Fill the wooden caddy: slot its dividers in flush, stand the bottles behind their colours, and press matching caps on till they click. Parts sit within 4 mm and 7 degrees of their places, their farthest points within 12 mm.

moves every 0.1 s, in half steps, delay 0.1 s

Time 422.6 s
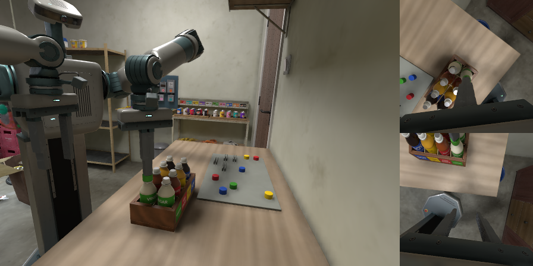C514 R411556371500600500478500402060e362486303 L469564376501600499416500446000e489468454

L499544504
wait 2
L499526504
L499510504
L499500504
L499492504500500500537
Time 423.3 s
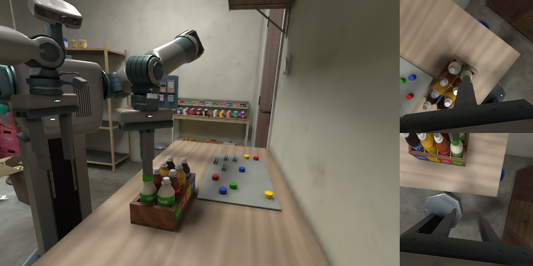C514 R412557371500600500478500402060e362486303 L469564376500600500416500446000e489468454

hold
L497490505
hold
L499496502
L501510502
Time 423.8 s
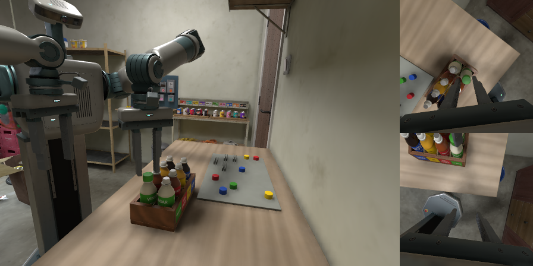C514 R412556371500600500478500402060e361486303 L469563376500600500416500446037e489467454

L501520502
L499524502
L499522502
hold
hold
